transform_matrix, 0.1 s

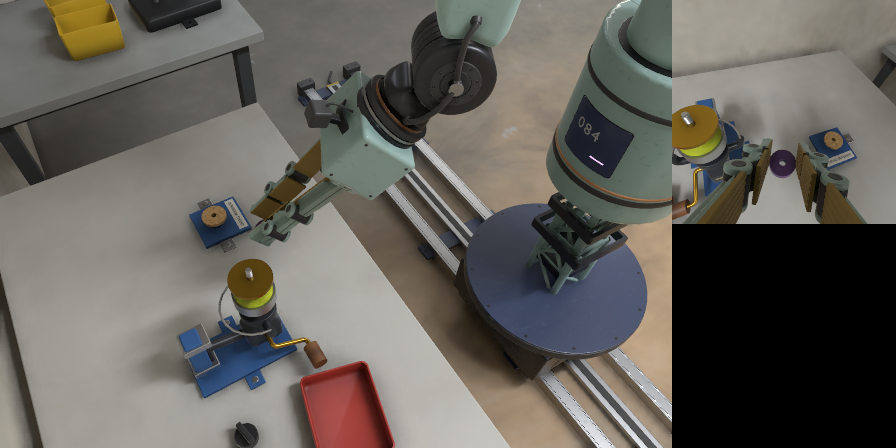R 785 -29 957, 59 -27 -76, -43 -90 -1, 34. Camera 924 438 1582, -28 -53 -80, -88 47 0
matrix: 0.680 -0.432 0.593 0.785 -0.336 -0.902 -0.272 -0.029 0.652 -0.014 -0.758 0.957; gripper: 0.034

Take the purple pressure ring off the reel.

matrix: 0.672 -0.457 0.583 0.777 -0.349 -0.890 -0.295 -0.040 0.653 -0.005 -0.758 0.901; gripper: 0.024
